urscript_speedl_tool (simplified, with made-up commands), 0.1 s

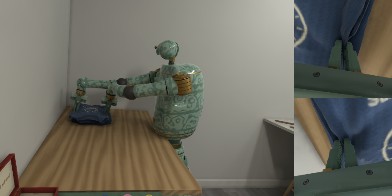R -475 463 1613, -17 98 -12, 97 19 16, 8. L -252 460 1632, -18 97 15, 97 14 21, 8. Base. Camera 1319, 2 19 98, 99 -11 0

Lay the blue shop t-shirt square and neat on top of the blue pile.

right: speedl(in_tool([-0.005, 0.014, 0.004, 0.00, 0.00, 0.00]), a=5)
right: rq_move(235)
left: speedl(in_tool([0.000, 0.000, 0.000, 0.00, 0.00, 0.00]), a=5)
left: rq_move(235)
set_base([0.000, 0.000, 0.00])
